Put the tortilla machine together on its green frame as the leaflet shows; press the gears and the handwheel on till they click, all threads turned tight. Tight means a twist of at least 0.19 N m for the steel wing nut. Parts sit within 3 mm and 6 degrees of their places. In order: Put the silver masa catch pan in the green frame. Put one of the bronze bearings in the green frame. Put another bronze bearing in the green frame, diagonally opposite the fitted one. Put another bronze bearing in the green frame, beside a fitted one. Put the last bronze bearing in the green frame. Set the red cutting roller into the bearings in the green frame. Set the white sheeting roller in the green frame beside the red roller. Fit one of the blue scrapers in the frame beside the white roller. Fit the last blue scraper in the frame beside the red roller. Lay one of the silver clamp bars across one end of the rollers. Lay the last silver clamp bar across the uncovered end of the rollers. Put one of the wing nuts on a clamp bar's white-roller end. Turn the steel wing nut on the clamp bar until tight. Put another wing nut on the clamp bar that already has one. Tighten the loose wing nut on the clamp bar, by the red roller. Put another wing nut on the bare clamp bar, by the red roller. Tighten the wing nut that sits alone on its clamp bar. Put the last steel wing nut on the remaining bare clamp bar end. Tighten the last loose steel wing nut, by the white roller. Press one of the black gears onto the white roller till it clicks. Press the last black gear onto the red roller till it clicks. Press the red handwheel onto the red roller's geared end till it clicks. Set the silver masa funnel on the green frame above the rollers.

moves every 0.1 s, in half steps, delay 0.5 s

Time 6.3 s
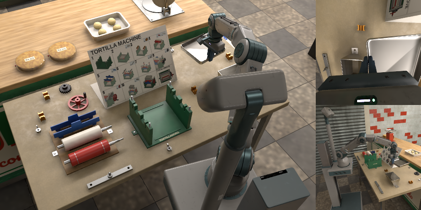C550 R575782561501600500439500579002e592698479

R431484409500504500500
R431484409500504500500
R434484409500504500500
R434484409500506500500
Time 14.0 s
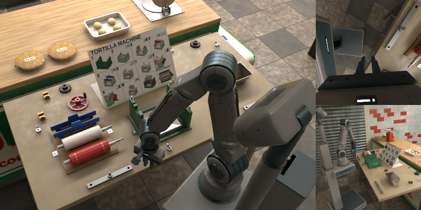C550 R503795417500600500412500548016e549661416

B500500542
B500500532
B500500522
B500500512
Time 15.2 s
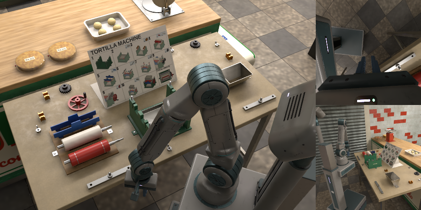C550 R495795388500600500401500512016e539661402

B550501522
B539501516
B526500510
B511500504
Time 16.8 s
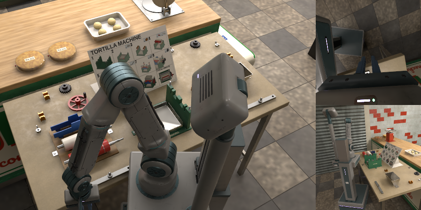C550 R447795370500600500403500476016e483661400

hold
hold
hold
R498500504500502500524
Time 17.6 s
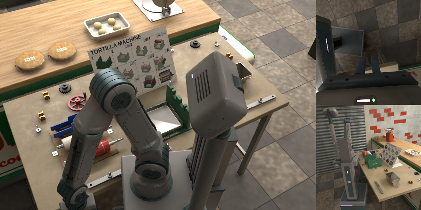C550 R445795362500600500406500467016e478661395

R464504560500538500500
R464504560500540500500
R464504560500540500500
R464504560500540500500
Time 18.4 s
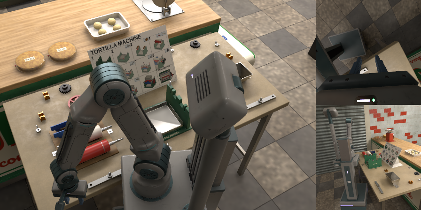C550 R435796380500600500400500507040e476662400

R463504562500540500500
R464504560501538502500
R464504560501538502500
R464502560500538500500
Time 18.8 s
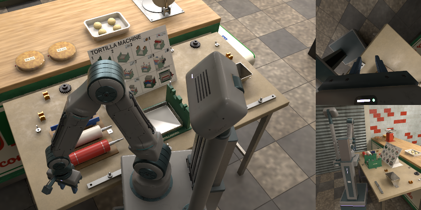C550 R428797393500600500406500535040e472663404

R465504558500538500500
R464504560500540500500
R464504560502540499500
R464504560502538499500
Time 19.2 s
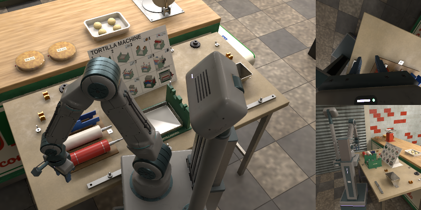C550 R420798406500600500420500560040e468665409

R464504560500538500500
R464504560501538502500
R464504560501538502500
R465504558500540500500
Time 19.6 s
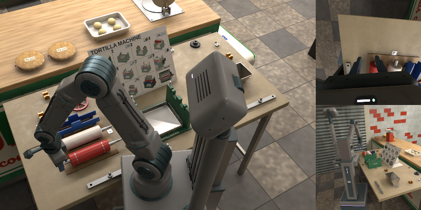C550 R413798419500600500441500581040e464668413

R464504560500540500500
R464504560500538500500
R464504560500538500500
R464504560500538500500
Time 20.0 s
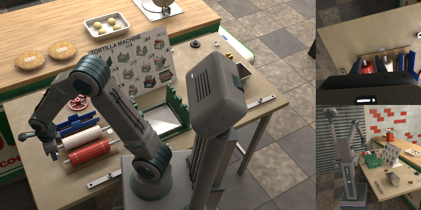C550 R406799432500600500466500594040e459672418

R464504560501538502500
R464504560501540502500
R464504560500540500500
R464504560500538500500
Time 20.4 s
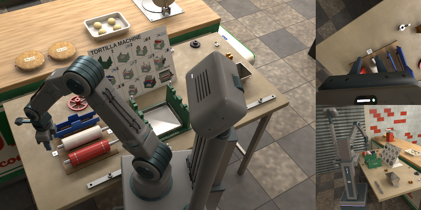C550 R398800445500600500494500600040e453676422

R462504558500538500500
R465504558500538500500
R465506558500538500500
R465506558501540502500
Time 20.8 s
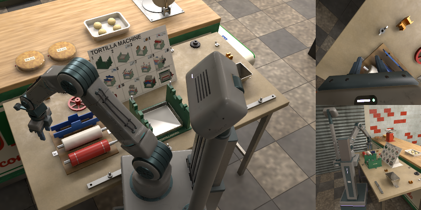C550 R391801458500600500523500597040e448682426

R464506557501540502500
R467510555500538500500
R469516551500538500500
R474522543500538500500
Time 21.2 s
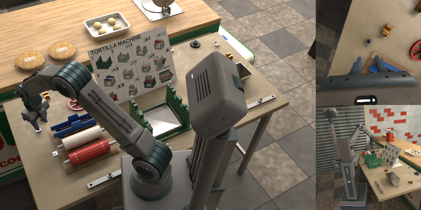C550 R383802471500600500550500587040e442689431

R482526530500534500500
R490528517500526500500
R497518507503514500500
hold
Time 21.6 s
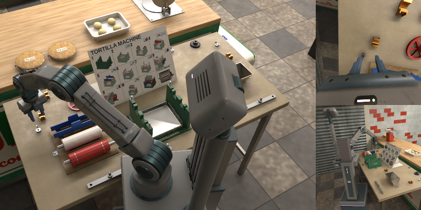C550 R377803481500600500570500571040e436699435

hold
R500500500
hold
hold
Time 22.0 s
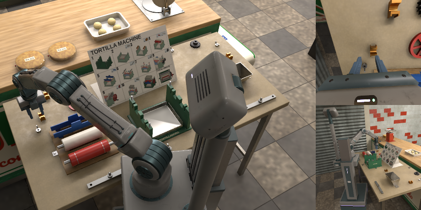C550 R373809489500600500586500551040e432708439

R506510515500502500500
R512520531500504500500
R512532531
R507536517498502501500
R503538505
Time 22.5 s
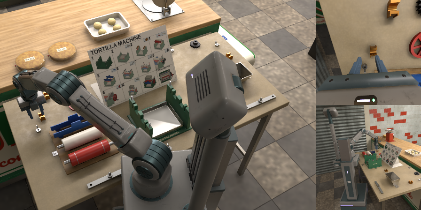C550 R373809489500600501586500550040e431708438

R501534502
R500520500
R500508500
hold
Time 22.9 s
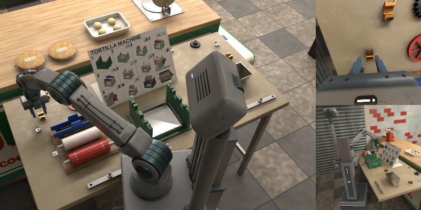C550 R375813493500600501587500549040e431711441

R500500500502500499460
R500498500
R500498500500500500500
hold
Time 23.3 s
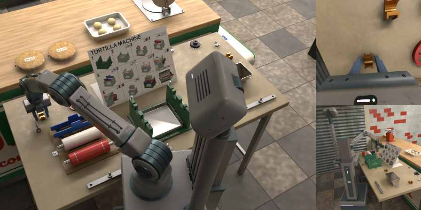C550 R375820494500600500587500549040e430715443

hold
hold
R507480500
R519460503
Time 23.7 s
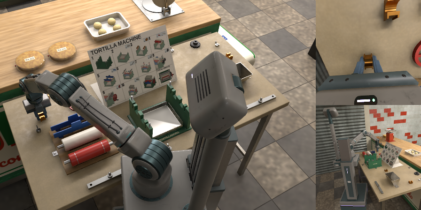C550 R375820494500600501587500549023e430715443

R550450512
R579454518
R595456521
R600456521
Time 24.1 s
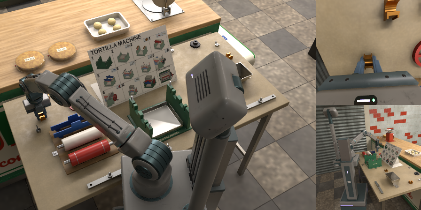C550 R375820494500600500587500548023e430715443

R600456521
R600456518499498498500
R600458513
R602458509
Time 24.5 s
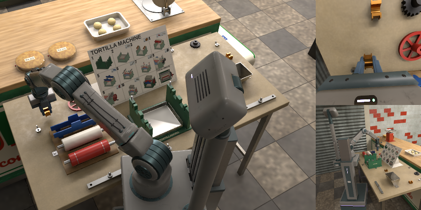C550 R385811496500600500587500548023e436704443

R603460501
R605464493500498500500
R603466484
R603468479
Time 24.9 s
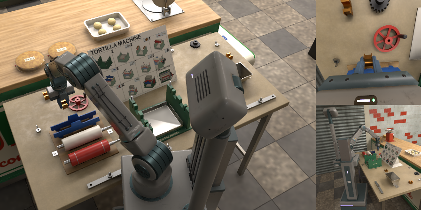C550 R406802499500600500587500549023e448691443

R603468477
R604470474
R604470474
R604470474
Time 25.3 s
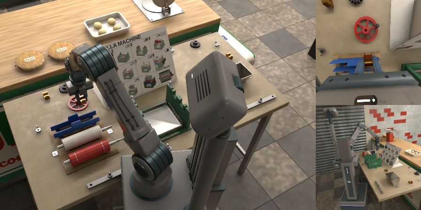C550 R428794499500600500587500550023e461679441

R602470475500498497500
R603472477
R600478476
R596488477500500500500
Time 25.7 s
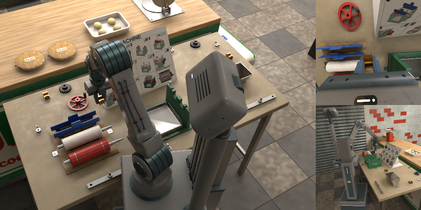C550 R450787494499600500587501550023e475669434

R566506483
R538522491
R513520498
hold
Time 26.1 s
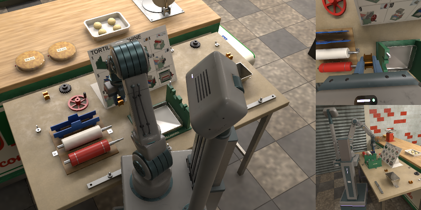C550 R469782488500600500586500551023e488663426

hold
hold
hold
hold
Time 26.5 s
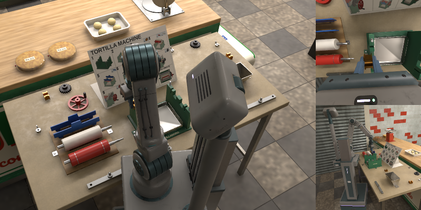C550 R487782483500600500586500551023e494661422

hold
R507510507498502501500
R514524512498504501500
R512534511
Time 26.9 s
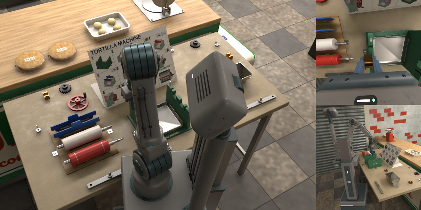C550 R487783483500600500586500551023e494661423

R503536505
R499534498
R499530498
R500518500
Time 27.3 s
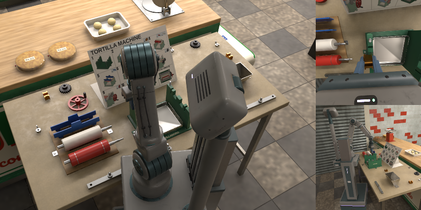C550 R488785484499600500587501550023e493661424

hold
hold
R500500500499500498512
hold
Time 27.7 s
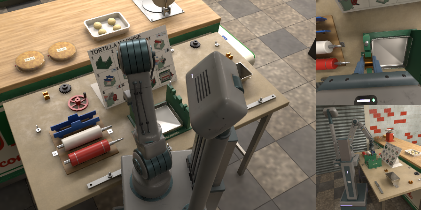C550 R489792485500600500587500549023e491664431

R500500500500500500500
hold
hold
hold
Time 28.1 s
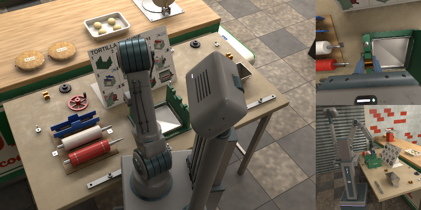C550 R489794485500600500587500549023e490665433

R500480500
R500456500
R500430500
R492418503501500502505
R462432512504500502500
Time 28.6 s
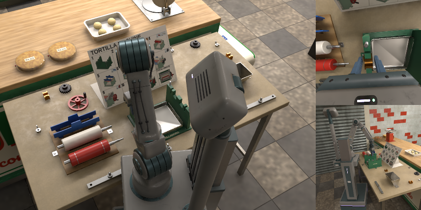C550 R489794485500600500587500549035e490665433

R430460522505500504500
R407494528504500502500
R400514531504500502500
R397524531504500502500
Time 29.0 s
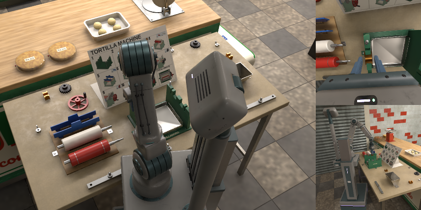C550 R489785485500600500587500549035e493662426

R399526529505500504500
R401528530e451526539
R401528530504500502500
R400528531505500504500
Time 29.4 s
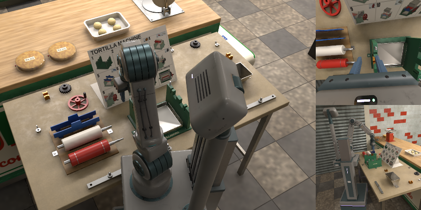C550 R477776490498600503587500549040e492661422

R399526529505500504500
R401526530505500504500
R401526530505500504500
R401526530
